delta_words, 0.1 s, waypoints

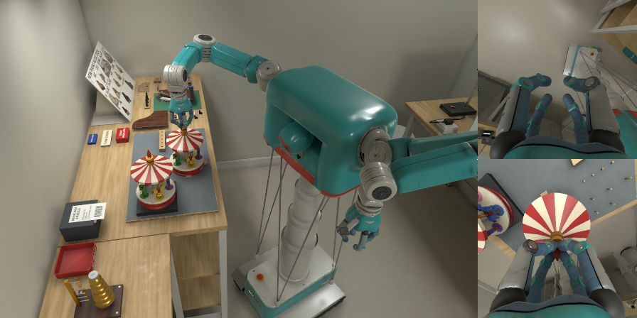R -203 784 1114, 4 100 0, 91 -4 41, 6, tips 0 -10 121, 9 0 122, 0 10 122, -10 0 122. L 321 755 562, 0 100 1, -100 0 6, 30, tips 0 22 123, 22 0 123, 0 -21 123, -22 0 123. Base. Camera 1010, 1 65 76, 100 -2 0

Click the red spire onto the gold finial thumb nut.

R up 1 tipright 1 close 6t500523483i467500471m500467471r533500472 L right 0 tipleft 1i499500500m500500500r501500500 B500500500
